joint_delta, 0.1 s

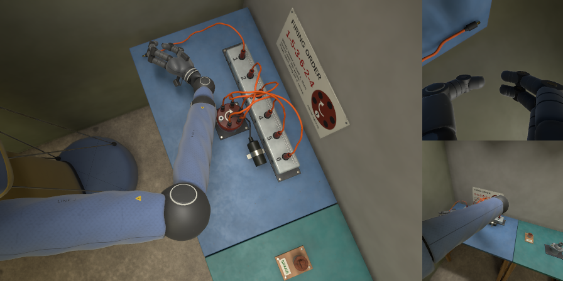R joints 81 28 -128 85 23 45 24, 739 108 153, -25 95 -18, -76 -8 65, 29, tips 0 -26 158, 15 25 160, -15 25 160. Torso joints 900. Base. Camera 651 -466 1121, 9 15 -98, 88 -48 0

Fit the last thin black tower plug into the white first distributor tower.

R529482499505402511409500t500500500i500500500m500500500 T503
